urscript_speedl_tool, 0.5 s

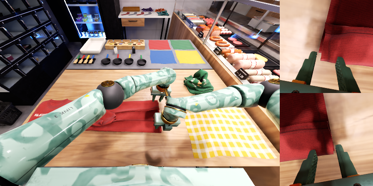R 112 509 170, -9 100 0, 100 9 0, 35. L 113 514 350, -8 100 0, -100 -8 -1, 36. Base. Head 0 52. Camera 1351, 0 78 62, 100 0 0

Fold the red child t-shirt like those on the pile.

speedl(in_tool([0.005, 0.005, 0.045, 0.00, 0.00, 0.02]), a=5) # right
rq_move(175) # right
speedl(in_tool([0.019, 0.000, 0.039, 0.02, 0.00, 0.00]), a=5) # left
rq_move(172) # left
set_base([0.000, 0.000, 0.000])
set_head([0.00, 0.00])
